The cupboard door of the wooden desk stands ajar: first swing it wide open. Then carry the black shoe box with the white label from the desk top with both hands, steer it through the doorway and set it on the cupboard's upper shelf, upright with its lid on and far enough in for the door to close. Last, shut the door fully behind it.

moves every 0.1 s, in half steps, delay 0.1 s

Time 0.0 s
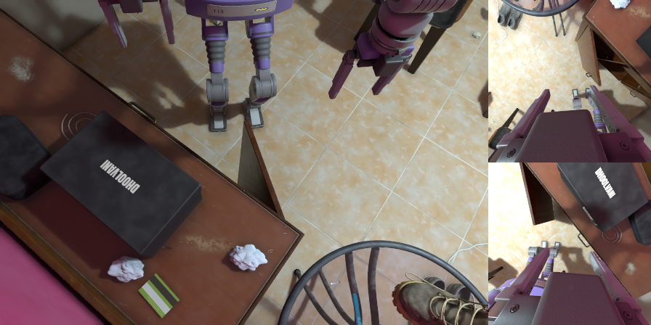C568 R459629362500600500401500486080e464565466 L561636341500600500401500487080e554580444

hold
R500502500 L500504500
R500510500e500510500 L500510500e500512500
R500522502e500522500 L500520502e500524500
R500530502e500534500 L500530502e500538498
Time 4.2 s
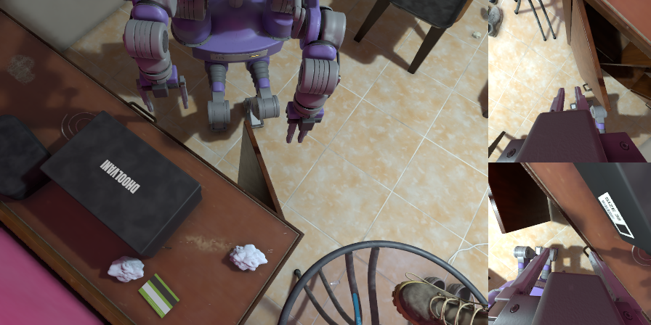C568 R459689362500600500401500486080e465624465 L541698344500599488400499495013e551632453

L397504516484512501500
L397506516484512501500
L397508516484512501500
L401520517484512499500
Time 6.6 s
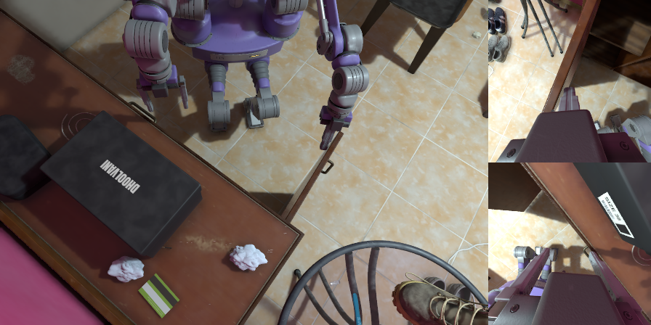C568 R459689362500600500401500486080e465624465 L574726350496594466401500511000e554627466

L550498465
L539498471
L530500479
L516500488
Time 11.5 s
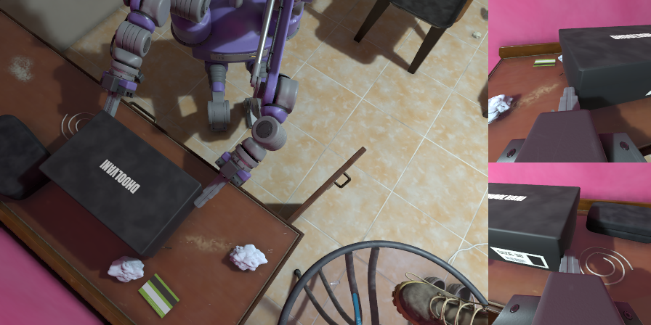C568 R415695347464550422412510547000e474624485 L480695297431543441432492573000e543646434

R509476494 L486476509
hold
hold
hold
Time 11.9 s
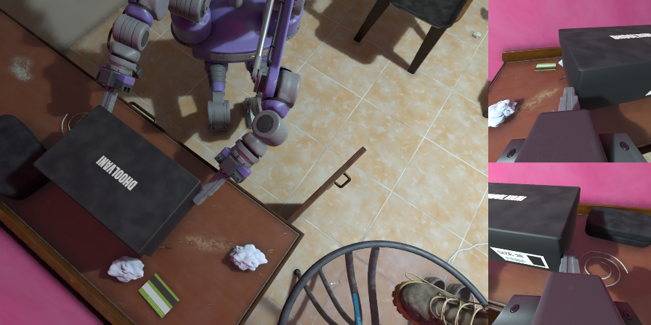C568 R415690347464551422412510547000e475624487 L480690298431543441432492573000e544645435

hold
R511498494
R512500491 L486498509
L484498510
hold
L482498512
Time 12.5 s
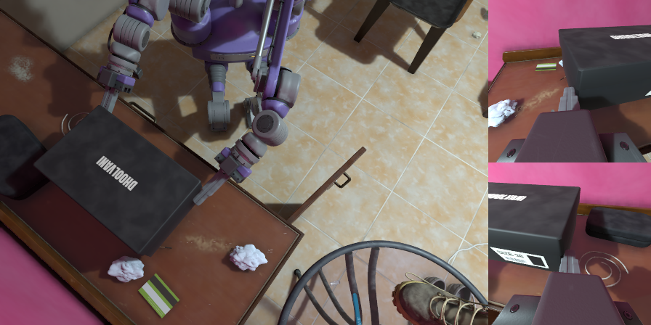C568 R416690347463551422412510547000e474624487 L480690298432543441432492573000e544645435

R512498491
hold
hold
L484500512
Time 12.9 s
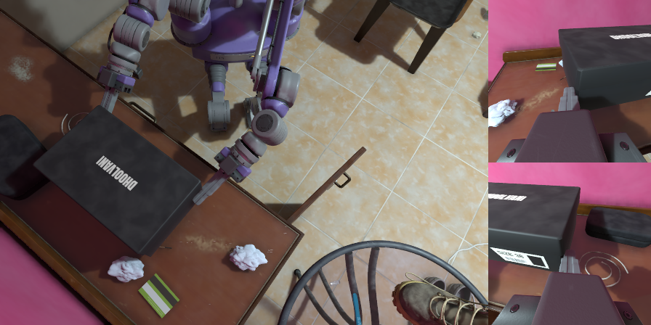C568 R416690347463551422412509547000e474624487 L480690298432543441432492573000e544645435

R509500492498492498500 L485500517500502502500
R507500492498490498500 L489498525500500502500
R505500493500486498500 L491498533501496504500
R504500491500484498500 L493498536501494504500
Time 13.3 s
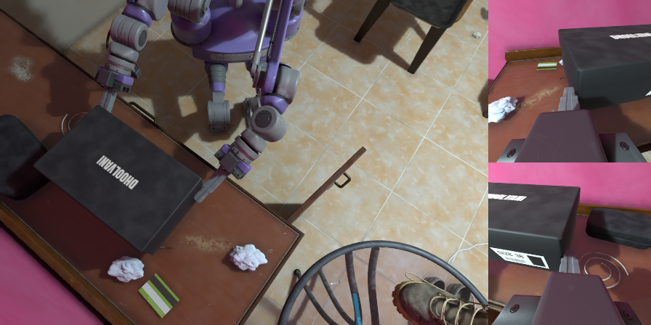C568 R415690347466551421411509545000e475624486 L480690300434543438430493571000e544643437

R500500492500482498500 L493500544500492502500
R498500490497478497500 L494500550500488502500
R497500488497472497500 L497498560503482503500
R497498486498468498500 L499500570503478503500
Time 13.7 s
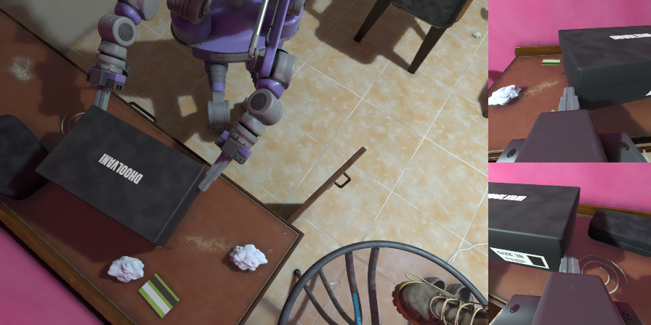C568 R412690346475551417406510534000e477624483 L483690307441542431422493562000e545637446

R499498484500466498500 L499502572502478502500
R501500484497468497500 L496502568502480502500
R503500485497472497500 L492500557502482502500
R508498488498476498500 L488500548500486502500
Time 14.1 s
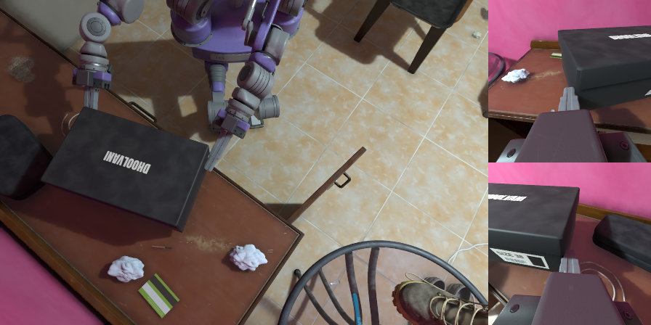C568 R409690344491551414402510516000e476624475 L486690320455542421411492546000e548629460

R510498490500478498500 L486502540500490502500
R510500490499480496500 L485500536500492502500
R512500489499482496500 L485500534500492502500
R512500489497482497500 L484498532501492504500
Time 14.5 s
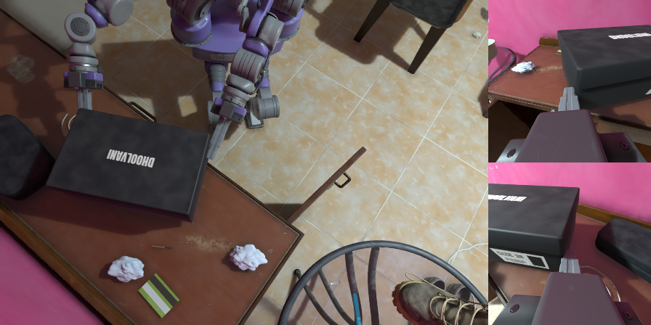C568 R408690342501551414401509505000e473624470 L487690327464542417407493536000e550627466

R512500489497480497500 L484498532501490504500
R512500489499480496500 L483498534500490502500
R514498489500476498500 L483498543500486502500
R515498486500472498500 L482498549500484502500
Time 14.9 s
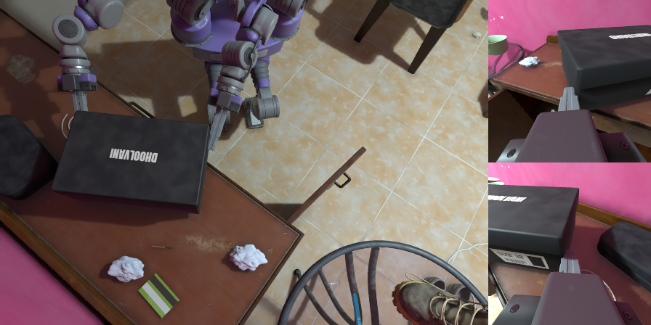C568 R407690340509551414401510495000e470625465 L487691334473543414404492526000e552626470

R514500481499468496500 L480498558498480502500
R516500478499464496500 L479498564499474504500
R520500477499460496500 L476498569499472504500
R524498477499458496500 L474498569498472502500
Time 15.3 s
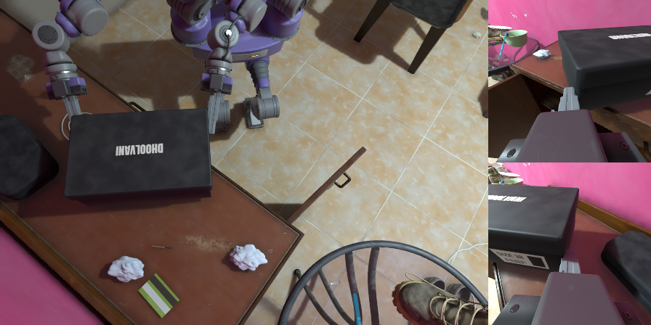C568 R407690337526551418403509476000e463626458 L486691346491543410400492506000e554625474

R526500476499460496500 L473500563498472502500
R526506478499462496500 L471506555498474502500
R525516484499468496500 L472516543498480502500
R524524489499474496500 L476524532498488502500
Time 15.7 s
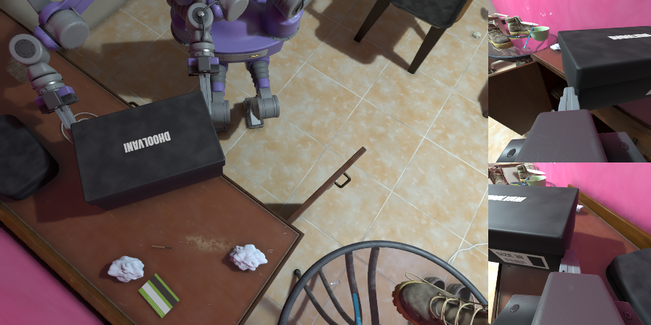C568 R408691331544551426412510454000e453630448 L484692359512542410402492483000e553625472

R522528495499482496500 L481530516499496504500
R518528500 L484530503
R517518502 L487518497500504502500
hold
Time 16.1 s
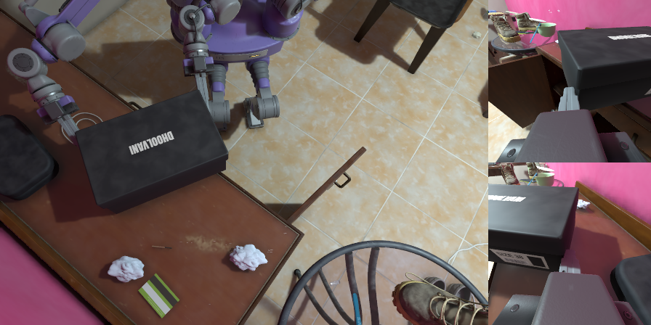C568 R409697330550551429415510448000e448633443 L483697363517542411403492477000e549626469

hold
hold
R497500507502496498500 L507500503503506503500
R479500515502498498500 L524500507505508503500
R467496536502508500500 L536502494509516502500
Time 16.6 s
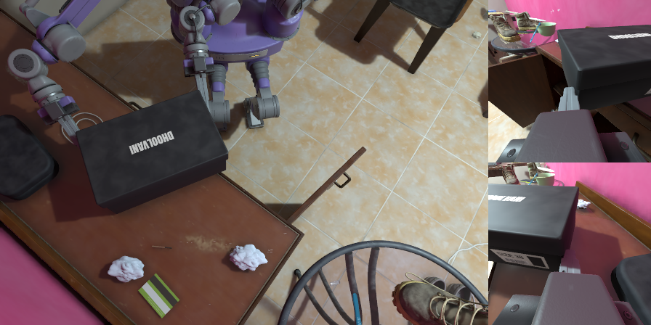C568 R409697330550550430416511447000e448633443 L483698363517543411403492478000e549626470

R467492556504518501500 L532500479513522503500
R483492565508526500500 L526500470519526502500
R497494560510532500500 L521500465520530500500
R518498547510534500500 L518500459520530500500
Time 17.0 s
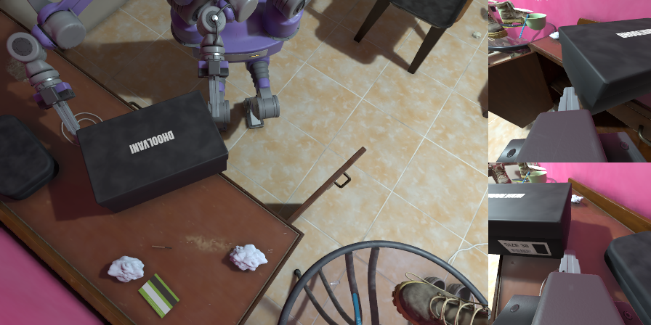C568 R403696341542553426410512458000e452630449 L490698360504551414401492491000e557625477

R538500535510532500500 L518498459520530500500
R549502528510532500500 L518498459518532498500
R551502526510532500500 L518500459516532497500
R553502526510532500500 L519500457509534496500
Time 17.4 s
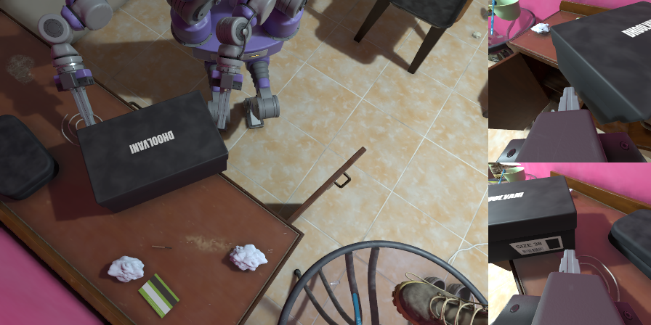C568 R410696349524559422403515482000e468625463 L493698351486563424401492512000e557624480

R553502526510532500500 L519500455505536497500
R553502526510532498500 L521498455500536498500
R553504526510534498500 L519498457496536501500
R551504528510534498500 L519500457493536504500
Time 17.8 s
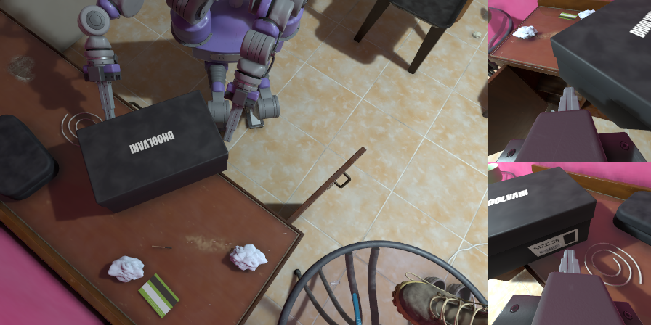C568 R421697354505564424401516506000e479625480 L498697341469567433407493536000e554625476

R553504529507534496500 L518500459489536506500
R553504527505532497500 L518498461487534507500
R551504528505532497500 L516498462486532509500
R551504526505532497500 L515500464486530511500
